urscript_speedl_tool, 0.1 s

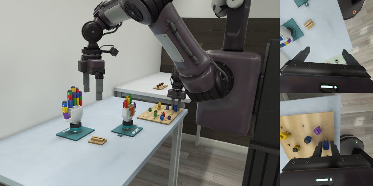R 253 433 1367, 0 100 0, 91 0 -43, 27. L -160 196 761, 0 100 0, 54 0 -84, 110. Base. Camera 466, 1 24 97, 100 -5 0

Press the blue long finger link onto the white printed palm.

speedl(in_tool([-0.004, 0.003, 0.011, 0.00, 0.00, 0.00]), a=5) # right
rq_move(255) # right
speedl(in_tool([0.000, 0.000, 0.000, 0.00, 0.00, 0.00]), a=5) # left
rq_move(0) # left
set_base([0.000, 0.000, 0.00])
